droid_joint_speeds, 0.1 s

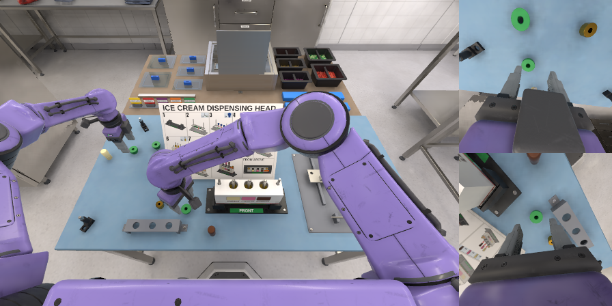R joints 107 -18 59 84 -47 -68 49, 354 152 88, -1 -1 -100, -86 50 0, 56. L joints 105 38 33 60 -32 -70 -66, 601 413 77, -1 0 -100, -100 0 1, 56. Torso joints 813. Base. Head 0 55. Camera 123 1 693, 57 0 -82, 0 -100 0

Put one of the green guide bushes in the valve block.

[-0.45, 0.10, 0.08, -0.09, -0.46, -0.14, 0.23, 0.41, -0.23, -0.07, 0.05, -0.20, 0.03, 0.09, -0.11, 0.41, -0.002, 0.000, 0.000, 0.00, 0.00, 0.00]
